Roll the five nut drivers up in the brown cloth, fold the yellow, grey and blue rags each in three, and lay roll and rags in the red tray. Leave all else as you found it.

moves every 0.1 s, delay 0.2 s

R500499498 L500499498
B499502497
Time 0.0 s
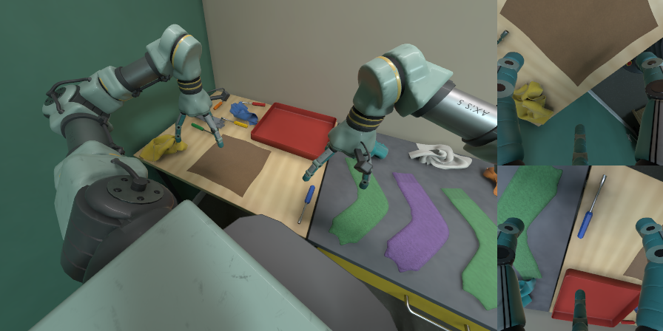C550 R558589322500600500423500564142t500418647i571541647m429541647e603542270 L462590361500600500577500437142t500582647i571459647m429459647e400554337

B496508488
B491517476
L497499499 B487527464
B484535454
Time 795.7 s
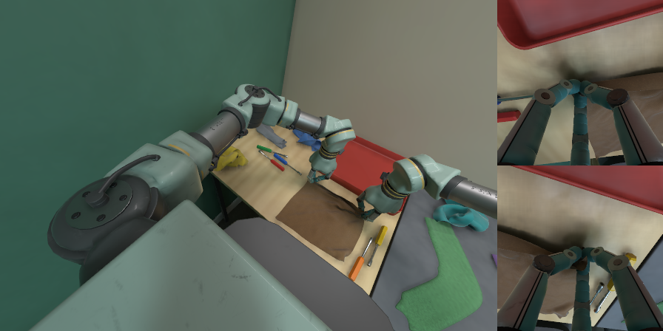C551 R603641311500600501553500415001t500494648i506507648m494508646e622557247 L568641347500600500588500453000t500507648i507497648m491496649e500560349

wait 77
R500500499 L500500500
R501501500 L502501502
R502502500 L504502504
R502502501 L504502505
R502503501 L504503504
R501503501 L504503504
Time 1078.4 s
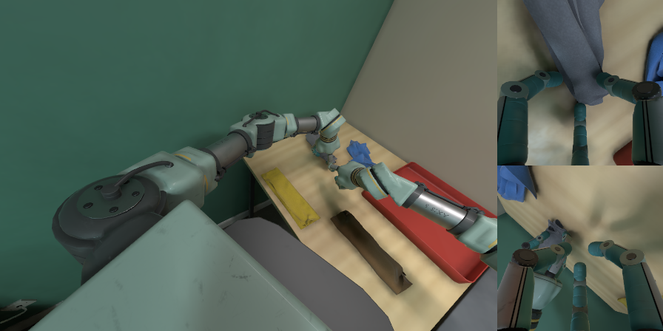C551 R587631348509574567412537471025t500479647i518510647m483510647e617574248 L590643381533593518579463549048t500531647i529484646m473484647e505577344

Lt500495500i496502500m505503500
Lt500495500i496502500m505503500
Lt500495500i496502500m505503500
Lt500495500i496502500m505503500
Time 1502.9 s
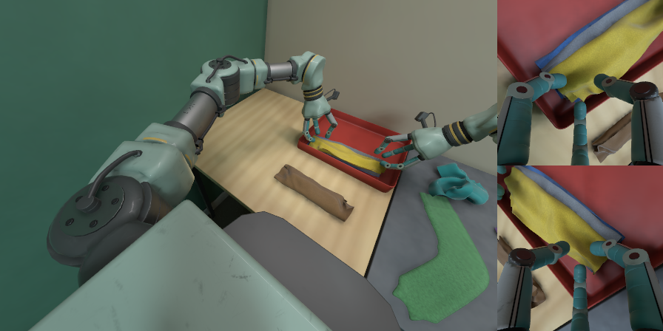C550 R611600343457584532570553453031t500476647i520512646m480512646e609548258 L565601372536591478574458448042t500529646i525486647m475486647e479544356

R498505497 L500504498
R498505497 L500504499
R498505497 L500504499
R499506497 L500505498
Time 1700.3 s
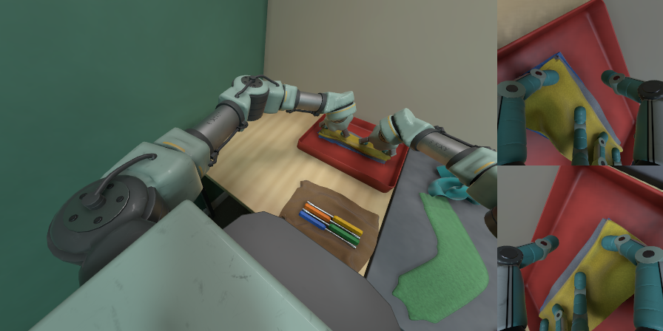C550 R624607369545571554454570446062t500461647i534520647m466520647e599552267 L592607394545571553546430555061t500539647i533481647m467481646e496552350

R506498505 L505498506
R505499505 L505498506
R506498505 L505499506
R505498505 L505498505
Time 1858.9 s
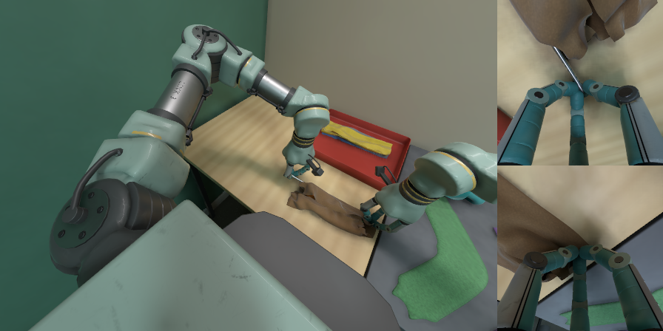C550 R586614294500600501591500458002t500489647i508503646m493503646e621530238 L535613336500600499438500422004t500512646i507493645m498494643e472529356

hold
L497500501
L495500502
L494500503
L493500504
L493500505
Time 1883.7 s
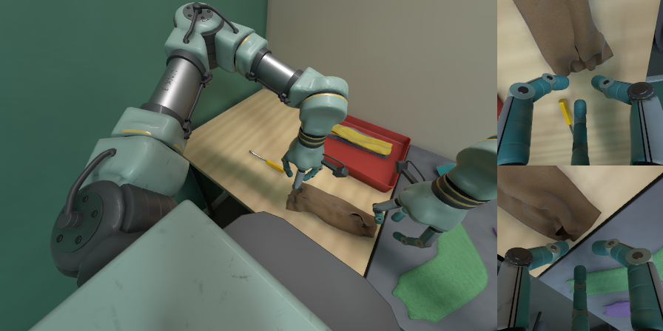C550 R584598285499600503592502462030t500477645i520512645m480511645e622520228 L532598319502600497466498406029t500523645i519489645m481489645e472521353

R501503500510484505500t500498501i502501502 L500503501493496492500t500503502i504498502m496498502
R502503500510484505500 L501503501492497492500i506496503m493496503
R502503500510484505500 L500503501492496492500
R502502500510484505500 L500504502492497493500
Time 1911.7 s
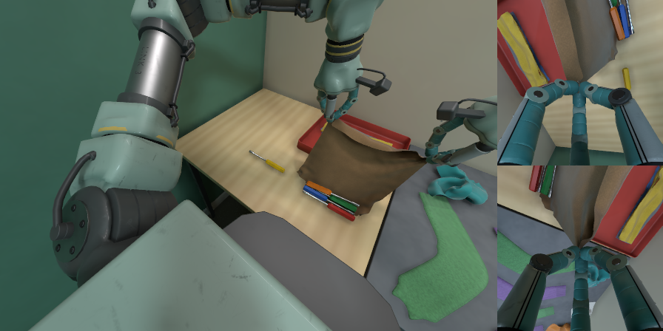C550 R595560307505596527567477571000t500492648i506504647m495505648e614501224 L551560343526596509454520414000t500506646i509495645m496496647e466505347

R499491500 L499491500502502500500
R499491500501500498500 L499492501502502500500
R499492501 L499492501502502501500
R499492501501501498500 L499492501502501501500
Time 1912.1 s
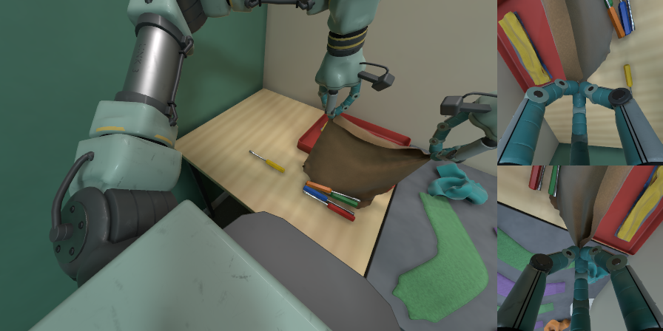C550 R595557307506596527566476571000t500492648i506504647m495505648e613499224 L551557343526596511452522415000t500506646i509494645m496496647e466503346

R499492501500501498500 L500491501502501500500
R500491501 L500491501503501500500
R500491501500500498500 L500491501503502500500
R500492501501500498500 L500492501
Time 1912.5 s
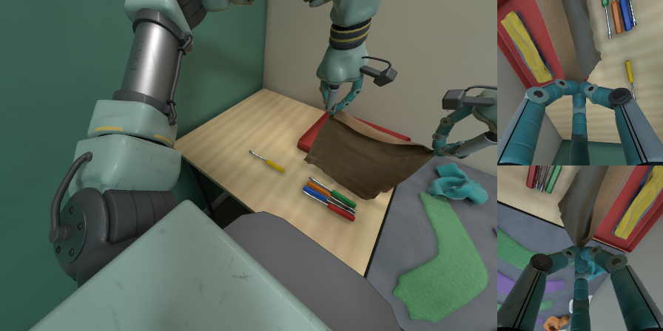C550 R595555308509596527566474570000t500492648i506504647m495505648e612497225 L551555344525596512451524416000t500506646i508495645m496496646e466501345

R499492501501500498500 L500492501502501500500
R499492501501500498500 L500492501503501500500
R499492501500500498500 L500492501503502500500
R500492500500500498500 L499493501
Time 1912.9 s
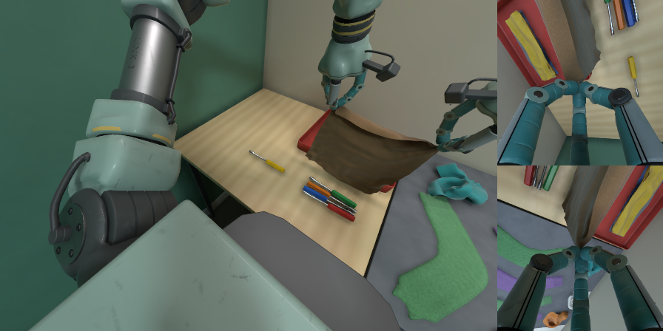C550 R595552308511595528566472570000t500492648i506504647m495505648e610495225 L551552345526596515449526418000t500506646i508495645m496496646e466500344

R500494500 L499494501502501501500
R500496500
L500497499
L500498499
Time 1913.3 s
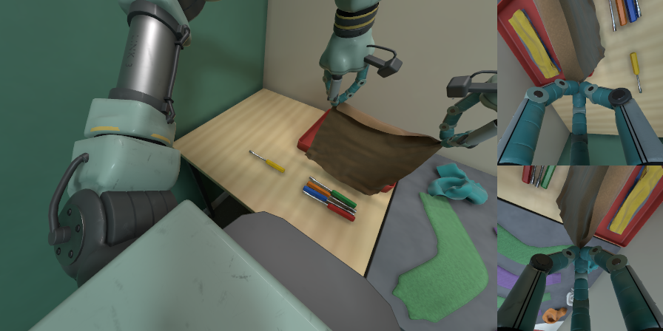C550 R595550309513595528565471570000t500492648i506504647m495505648e609494225 L551550346526595517448528420000t500506646i508495645m496496646e466498344

hold
hold
hold
hold
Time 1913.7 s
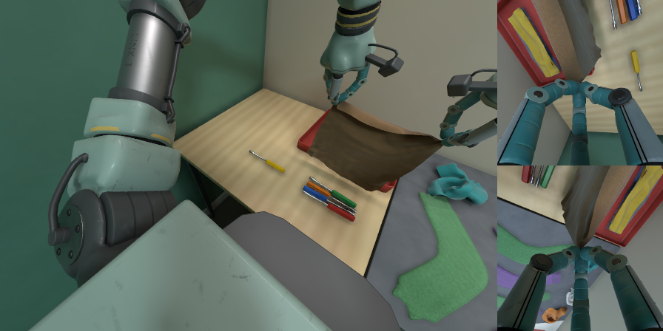C550 R595549309513595528565471570000t500492648i506504647m495505648e609494226 L551549346525595518447529420000t500506646i508495645m496496646e466498343

hold
hold
hold
hold
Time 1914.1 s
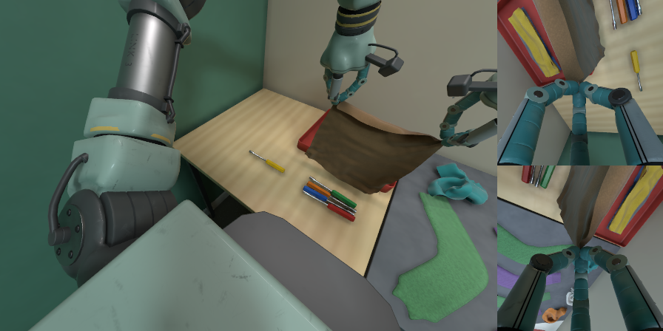C550 R595549309513595528565471570000t500492648i506504647m495505648e609494226 L551549346525595518447529420000t500506646i508495645m496496646e467498343

hold
hold
hold
hold
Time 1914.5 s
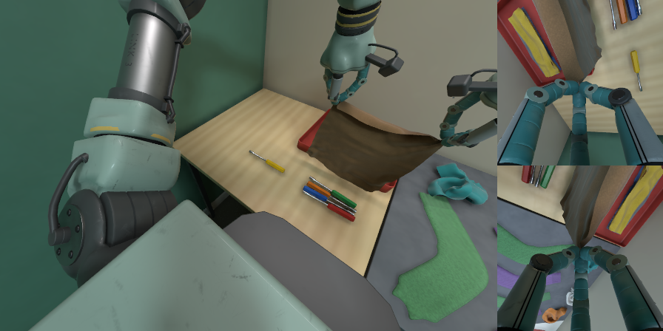C550 R595549309513595528565471570000t500492648i506504647m495505648e609494226 L551549346525595518447529420000t500506646i508495645m496496646e467498343

hold
hold
hold
hold
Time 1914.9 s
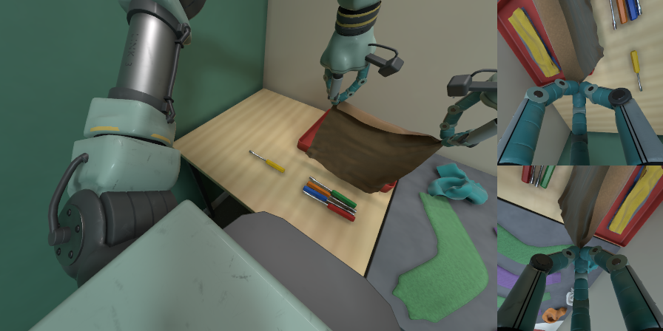C550 R595549309513595528565471570000t500492648i506504647m495505648e609494226 L551549346525595518447529420000t500506646i508495645m496496646e467498343

hold
hold
hold
hold
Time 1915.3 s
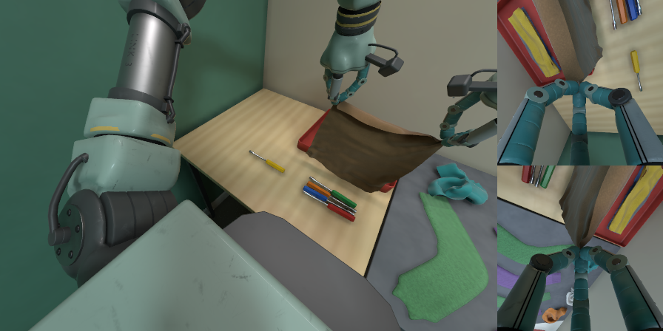C550 R595549309513595528565471570000t500492648i506504648m495505648e609494226 L551549346525595518447529420000t500506646i508495645m496496646e467498343

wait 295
R500497500501500499500 L500498500
R500496501 L501497502501500499500
R501494503501500499500 L501496503
R502493504501500499500 L502495504502501499500
R503492505502500498500 L502495505502501499500
R503491506 L503494506503501499500
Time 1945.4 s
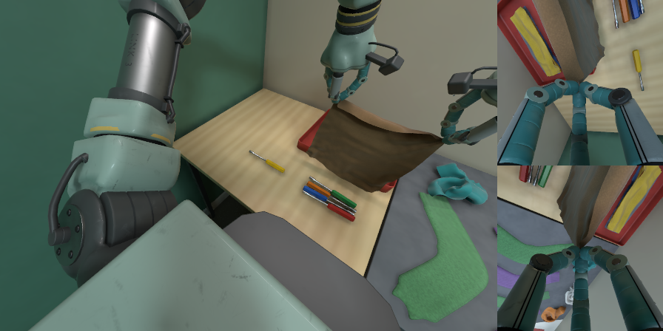C550 R595548310514595529565469570000t500492648i506504648m495505648e608493226 L552549347526595519448530420000t500506646i508495645m496496646e467498343

R503491507502500498500 L504494507503500498500
R504491508502501498500 L504494508503500498500
R504492509503501498500 L505495508503500498500
R505493509503500498500 L505495509503500499500
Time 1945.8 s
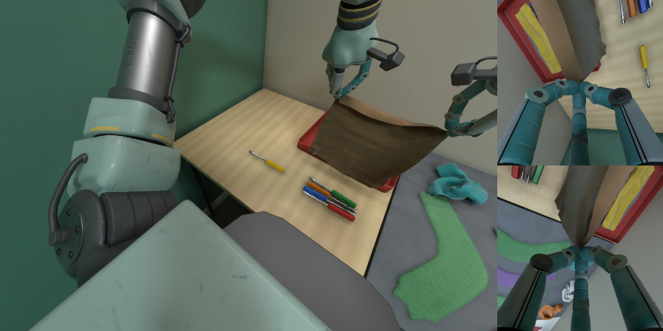C550 R597546313516594531564467569000t500492648i506504648m495505648e607493227 L553547350528594521448533422000t500506646i508495645m496496646e467497343

R505493510503500498500 L506496509503501499500
R506494510502500498500 L506496510503501499500
R507496512502500498500 L507497512503501498500
R508497513503500498500 L508498513503500498500
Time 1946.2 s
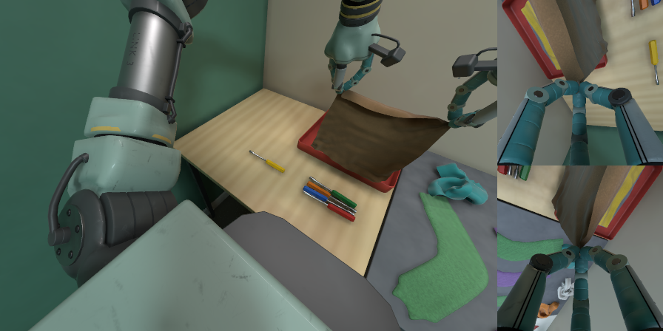C550 R599543317518592534564463568000t500492648i506504648m495505648e606492228 L555546354529593524448537423000t500506646i508495645m496496646e468497342

R509498514503500497500 L509499515503500498500
R509498515503500497500 L509499515504500498500
R510498515503500497500 L509499515504500498500
R509498516503500498500 L509499515504501498500
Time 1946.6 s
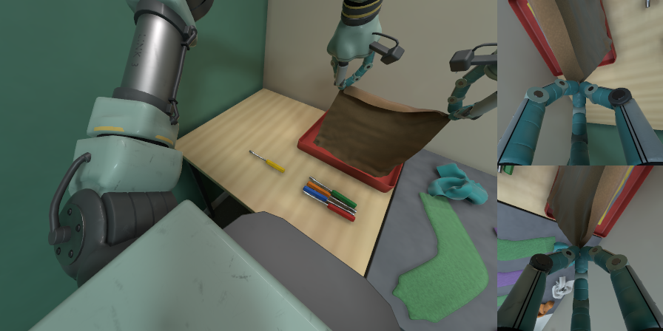C550 R602543322521591536563459566000t500492648i506504648m495505648e605493231 L559545359531591527448540425000t500506646i508495645m496496646e470498343

R510499516503501498500 L509499516503501498500
R509499515503500498500 L510499516503501498500
R510499515503500497500 L510499516504500498500
R509498515504500497500 L510500515504500498500
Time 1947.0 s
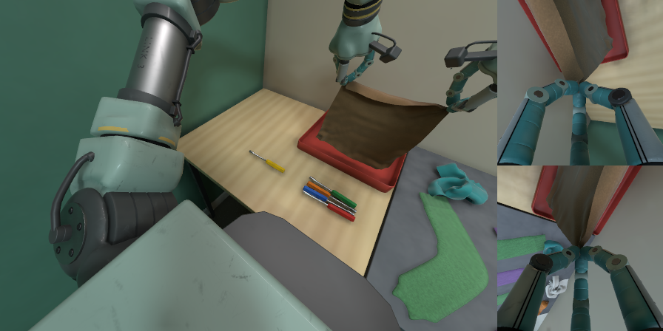C550 R606543328523589539562455565000t500492648i506504648m495505648e604494235 L562545365534589531448545427000t500506646i508495645m496496646e472500343

R509499516504500497500 L509499515504500498500
R509499515503500497500i481489487 L509499515503500498500
R509500515503500498500 L509500514503501498500
R509501514503501498500 L509502513503501498500
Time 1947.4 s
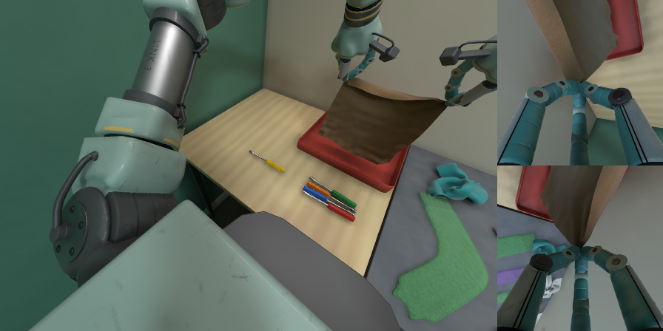C550 R609542334526587543560451563000t500492648i506504648m495505648e604496239 L566546371535587535449549429000t500506646i508495645m496496646e475501344

R509502512503501498500 L508503513503501498500
R508503511502500498500 L508503512503500498500
R507503511502500498500 L507504511503500498500
R507504511502500498500 L507505510
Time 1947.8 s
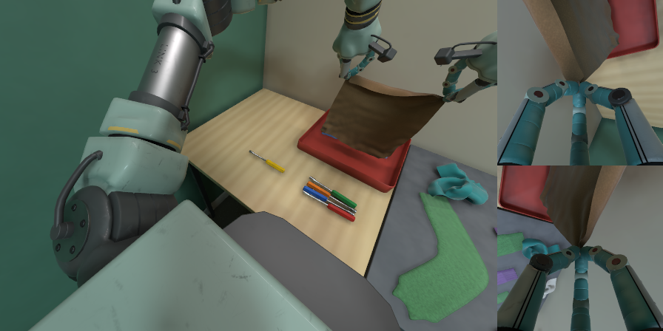C550 R613543340529585545559447561000t500492648i506504648m495505648e603498242 L570547377538585537450552431000t500506646i508495645m496496646e477503344

R507505510502500498500 L507506510502500499500
R507506510502500498500 L507506510502500499500
R506506509 L507506510503501499500
R506505509501500498500 L506506509
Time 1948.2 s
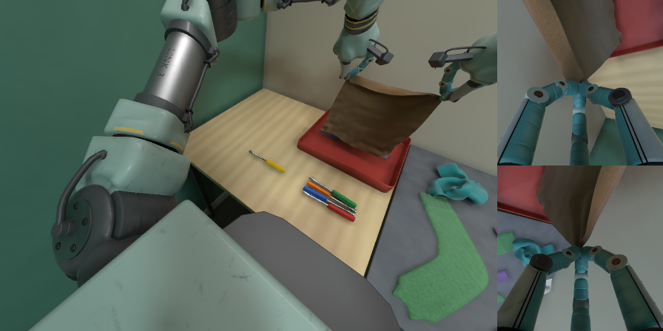C550 R616545344530583547558445560000t500492648i506504648m495505648e602501245 L572549381539583539451555432000t500506646i508495645m496496646e480506345

R505505508501500498500 L505505508502500499500
R505504507 L505504506502500499500
R504503505502501499500 L504503505
R503502504 L503502504501500499500
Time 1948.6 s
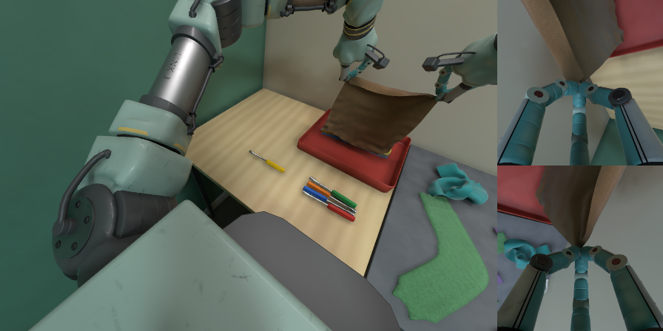C550 R618548348532582548557443559000t500492648i506504648m495505648e602503248 L575552385540582541451557434000t500506646i508495645m496496646e482508346

R502502503501500499500 L502502503
R502501502 L502501502
L501500501
R500499499
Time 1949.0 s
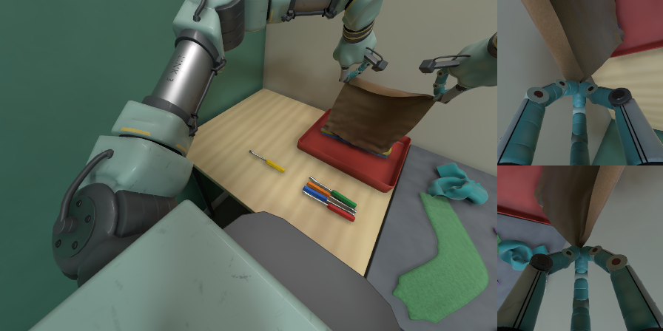C550 R620549350533581548557442558000t500492648i506504648m495505648e601505250 L576553387541581542451558435000t500506646i508495645m496496646e483510346

hold
hold
hold
hold
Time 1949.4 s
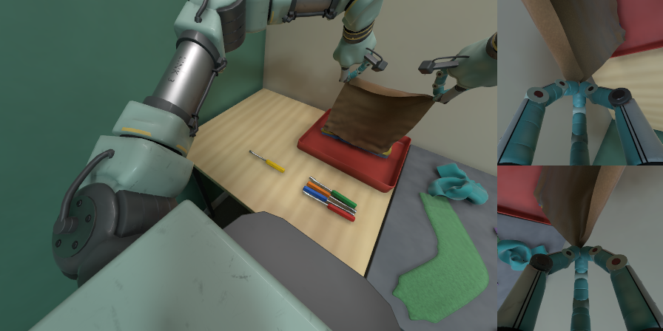C550 R620549350533581548556442559000t500492648i506504648m495505648e601505250 L576553387541581542451558435000t500506646i508495645m496496646e483510346

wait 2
R500501499 L499500499
R500503499 L500502499
R500505499 L500504500
R500505499 L500504500
R501505499 L500504500
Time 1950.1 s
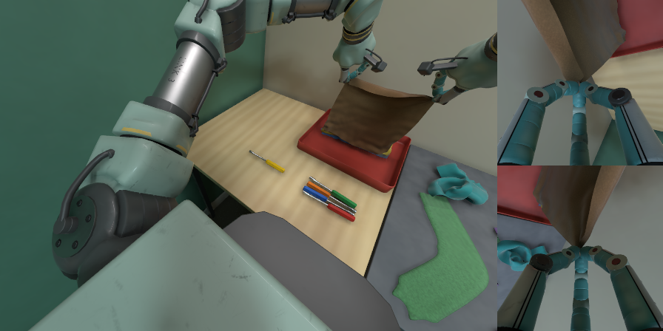C550 R620550350533581548556442559000t500492648i506504648m495505648e601505251 L577554387541581542452558435000t500506646i508495645m496496646e483510346

R501505500 L500504499
R501505500 L500505499
R500505500 L500504499
R500505499 L500504499
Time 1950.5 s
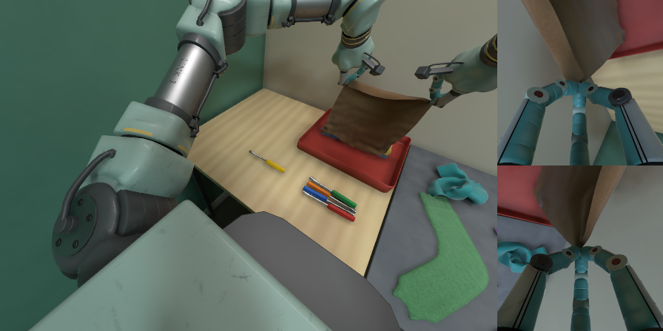C550 R620552351533581548556442559000t500492648i506504648m495505648e602507251 L577556387541581542451558435000t500506646i508495645m496496646e483511347

R500505499 L500504499
R500506498 L499505499
R499506498500500501500 L499505498
R499506497499500501500 L498505497499500501500
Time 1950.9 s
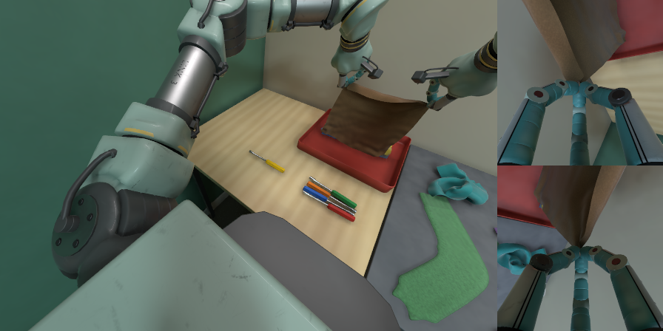C550 R621555351533581548556442559000t500492648i506504648m495505648e602508251 L577558388541581542452558435000t500506646i508495645m496496646e484512347

R498505497 L498505496
R498506496498500501500 L498506496499500502500
R497506496 L498506496499500502500
R497506496498500501500 L497505496
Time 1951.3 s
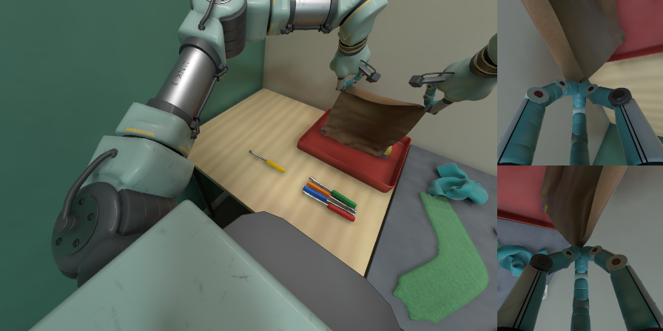C550 R620557351533582548557443559000t500492648i506504648m495505648e603509251 L577561387540582541451557434000t500506646i508495645m496496646e483513347

R497506496499500501500 L497505496498500501500
R497506496498500501500 L497505496
R497506496 L497505496498500501500
R497506495498500501500 L497504495499500502500
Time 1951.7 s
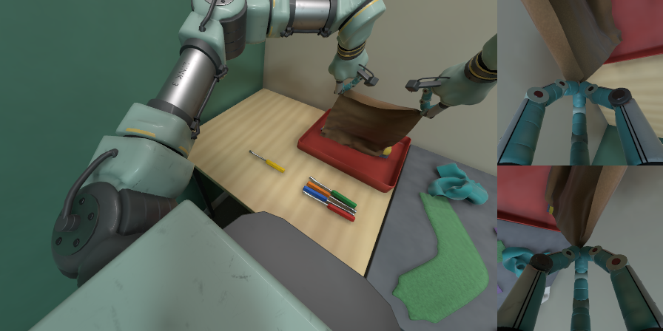C550 R619560350531583546558445560000t500492648i506504648m495505648e603510251 L576563386539583540450555433000t500506646i508495645m496496646e483514348

R496505494498500502500 L496505494498500502500
R496505494 L496505493498500502500
R496505494498500502500 L495505494498500502500
R496505494 L495504494
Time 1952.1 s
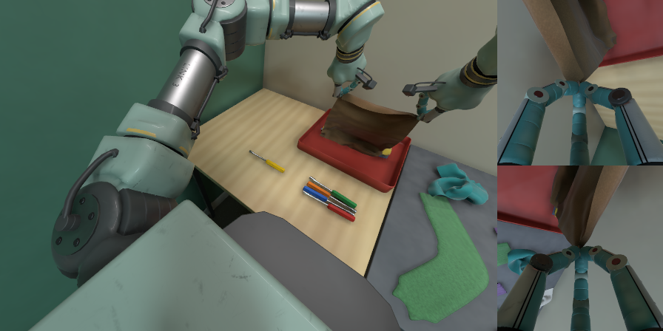C550 R618563348530585544559448562000t500492648i506504648m495505648e604510251 L575565385537585538449553432000t500506646i508495645m496496646e483514348

R495505493498500501500 L495504494498500502500
R495505493498500501500 L495504494498500502500
R495505494498500502500 L495504493498500502500
R496505494498500502500 L496505493498500502500
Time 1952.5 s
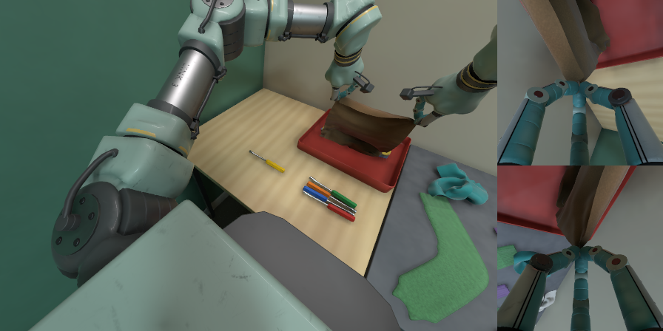C550 R617565346529586542559450563000t500492648i506504648m495505648e604511251 L573568383535586536448550431000t500506646i508495645m496496646e483515348

R495505494497500502500 L496505493
R495505493 L496505494498500502500
R495505494498500501500 L495504494498500502500
R496505494498500501500 L495504494498500502500
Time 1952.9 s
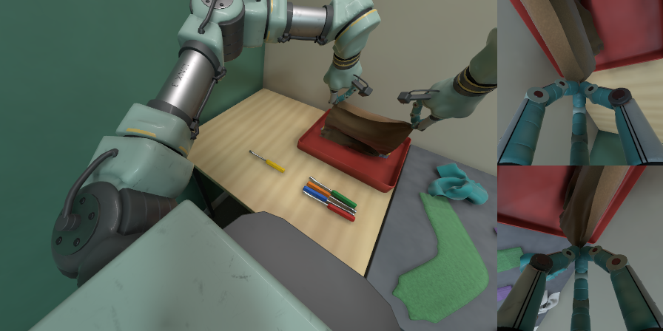C550 R615567345527588539560453564000t500492648i506504648m495505648e605511251 L572570381533588534447547430000t500506646i508495645m496496646e482515348

R496505494498500502500 L495504494498500502500
R496505494498500502500 L495504494
R496504494498500501500 L496504494499500501500
R496503495498500501500 L497503495499500501500
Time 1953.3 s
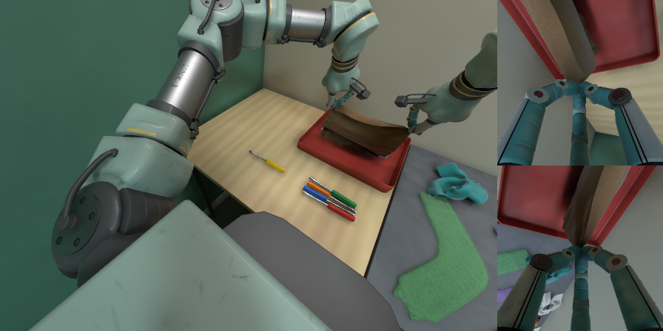C550 R614570343525589537561456566000t500492648i506504648m495505648e605511251 L570572379531590532445544429000t500506646i508495645m496496646e482515349

R497502496 L497502496499500501500
R498501497
hold
hold
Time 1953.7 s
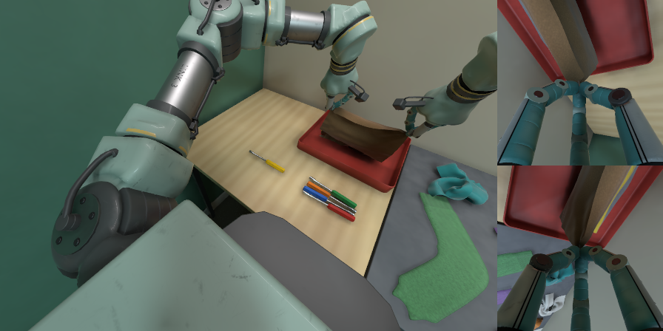C550 R613571342524591535562458567000t500492648i506504648m495505648e605512250 L569573378530590531445542428000t500506646i508495645m496496646e481516349

hold
hold
hold
hold
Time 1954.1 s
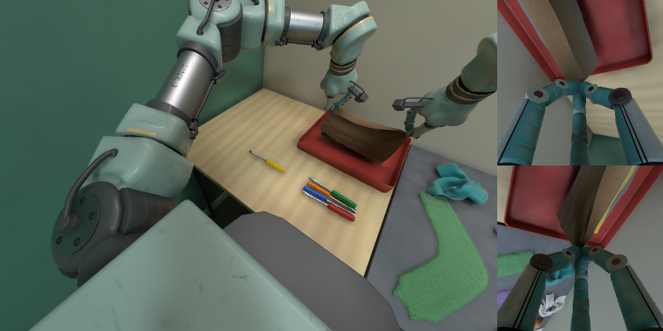C550 R613571342524591535562458567000t500492648i506504648m495505648e606512250 L569574378530591530445542428000t500506646i508495645m496496646e481516349

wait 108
R499500498 L499500498
R498501496499500501500 L498501496499500501500
R497503495 L496503495
R496504494498500501500 L496504494498500502500
R495505493498500501500 L495505494
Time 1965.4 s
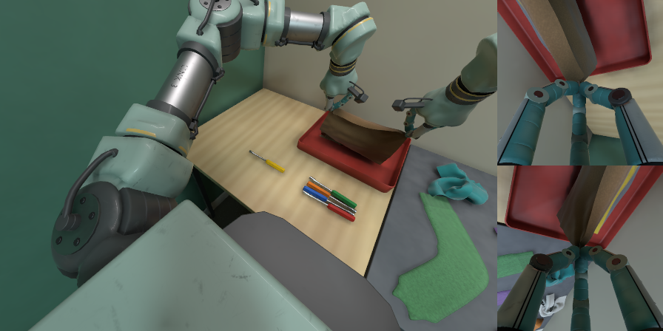C550 R612572341523591535562459567000t500492648i506504648m495505648e606512250 L569574377529591530445542428000t500506646i508495645m496496646e481516349

R494505493498500501500 L495505494498500502500
R495505493498500501500 L495505494
R495505493498500501500 L495505493498500502500
R495505493498500502500 L495505493
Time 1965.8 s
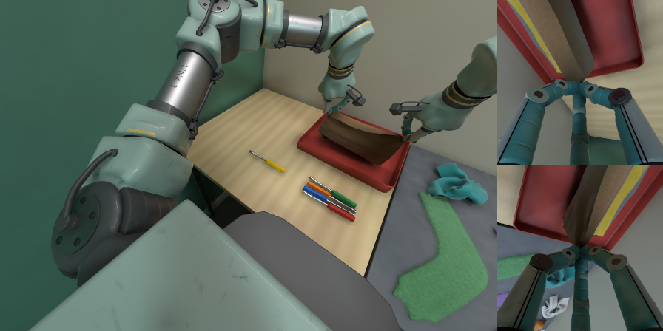C550 R611574339522592532562461568000t500492648i506504648m495505648e606512250 L567576376527592528444539427000t500506646i508495645m496496646e481516349

R495505493498500502500 L495505493498500502500
R495505493498501502500 L496505494
R495504493 L496505494498500502500
R495505493498500501500 L495505494
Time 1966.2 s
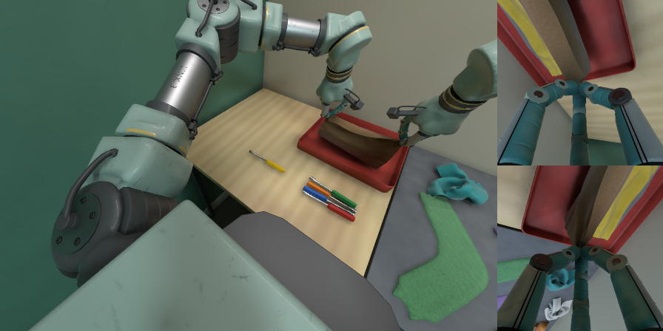C550 R609576337520593530563464569000t500492648i506504648m495505648e607512250 L565579374525593526443536426000t500506646i508495645m496496646e480517350

R496504494498500501500 L495505494498500502500
R496505493498500501500 L495505493
R495505494498500501500 L495505494498500502500
R495505493498500501500 L495504494
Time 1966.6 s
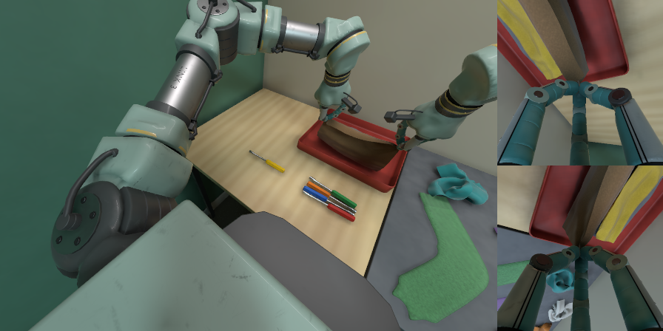C550 R607578335519594528564467569000t500492648i506504648m495505648e607513249 L564581372524594524442533426000t500506646i508495645m496496646e480517350

R495505493498500502500 L495504494498500502500
R495504493 L495504493
R495504494498500502500 L495505493498500502500
R495504494 L496505493
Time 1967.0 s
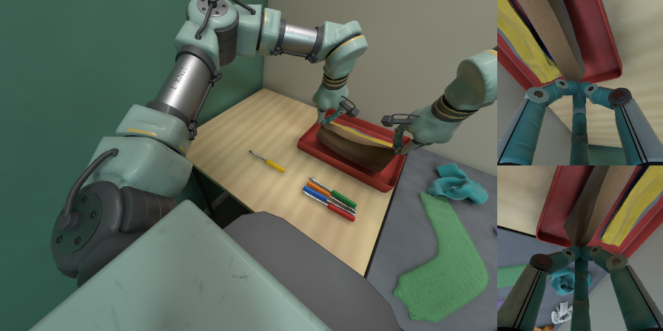C550 R606581333518595525565469570000t500492648i506504648m495505648e607513249 L562583370522595522442531425000t500506646i508495645m496496646e479518350

R495505494498500501500 L496505494498500502500
R495505493498500501500 L495505494
R495505493498500501500 L495505494498500502500
R494505493498500501500 L495505493
